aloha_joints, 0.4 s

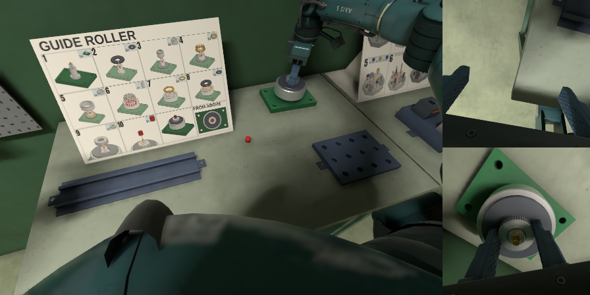R joints 96 41 -110 47 -75 81 -45, 594 -416 88, 0 0 -100, -76 65 0, 40. L joints 107 91 -99 133 -85 96 -138, 299 353 146, 0 0 -100, 0 -100 0, 110. Torso joints 395. Base. Head -17 52. Camera 101 -22 466, 59 -18 -78, -29 -96 0
[1.859, 1.584, -1.725, 2.319, -1.480, 1.672, -2.401, 1.00, 1.670, 0.712, -1.927, 0.815, -1.315, 1.414, -0.793, 0.37, 0.395, 0.000, 0.000, 0.000, -0.299, 0.901]

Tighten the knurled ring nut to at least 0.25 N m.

[1.859, 1.583, -1.725, 2.319, -1.480, 1.672, -2.400, 1.00, 1.668, 0.705, -1.927, 0.799, -1.309, 1.415, -0.684, 0.28, 0.395, 0.000, 0.000, 0.000, -0.298, 0.901]
